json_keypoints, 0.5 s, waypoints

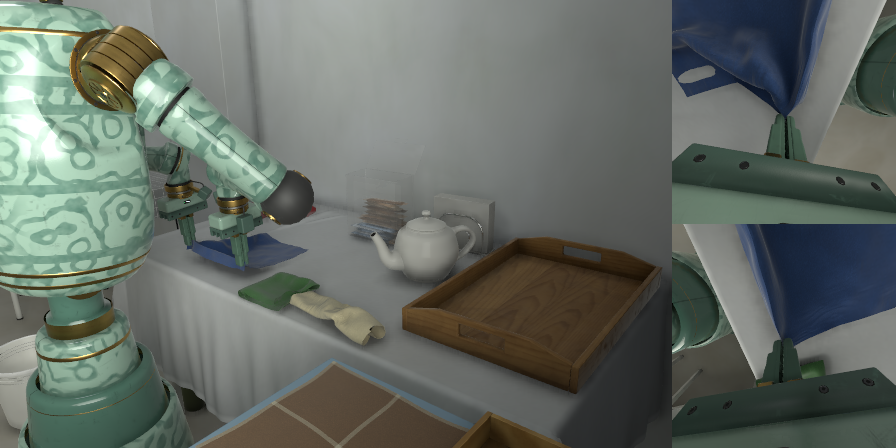R 332 -97 46, 5 1 -100, 100 -1 5, 2. L 336 124 46, 7 0 -100, -100 1 -7, 2. Base. Camera -338 -1048 495, 68 66 -31, 68 -73 -5
{"right": {"points": [326.3, -97.7, 165.4, 321.5, -96.7, 45.0, 343.2, -97.0, 46.1]}, "left": {"points": [327.9, 123.6, 165.3, 324.8, 123.9, 44.8, 346.6, 123.8, 46.2]}, "base": [0.0, 0.0, 0.000]}

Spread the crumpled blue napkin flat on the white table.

{"right": {"points": [316.3, -97.7, 141.6, 305.4, -96.5, 21.7, 325.4, -96.7, 21.6]}, "left": {"points": [318.4, 124.1, 141.3, 309.2, 124.0, 21.2, 329.2, 123.9, 21.4]}, "base": [0.0, 0.1, 0.000]}
